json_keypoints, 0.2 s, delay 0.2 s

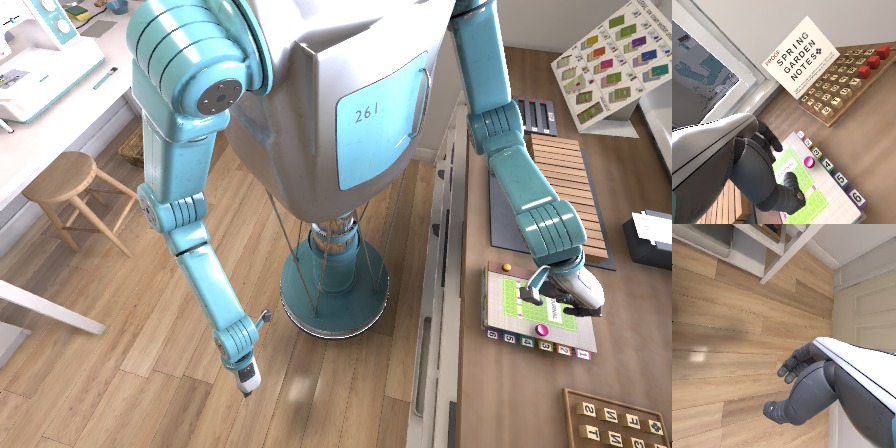R 145 -444 619, -51 -21 -84, 86 -24 -46, 40, tips 15 19 125, 21 74 125, 4 75 126. L 523 72 895, 0 0 -100, -88 -47 0, 22, tips 17 -21 106, 17 -72 107, 7 -44 74. Base. Camera 396 -347 1464, -41 37 -84, 67 74 0
{"right": {"points": [205.3, -419.2, 719.7, 118.9, -436.8, 633.0, 170.2, -450.9, 605.4], "thumb": [14.9, 19.4, 124.6], "index": [21.1, 74.2, 125.3], "middle": [4.1, 74.5, 125.6]}, "left": {"points": [523.0, 72.4, 1014.9, 505.0, 62.3, 894.8, 541.8, 82.0, 894.9], "thumb": [16.8, -21.1, 106.0], "index": [16.7, -72.2, 107.4], "middle": [6.5, -43.7, 74.5]}, "base": [0.0, 0.0, 0.000]}

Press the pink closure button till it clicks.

{"done": true}
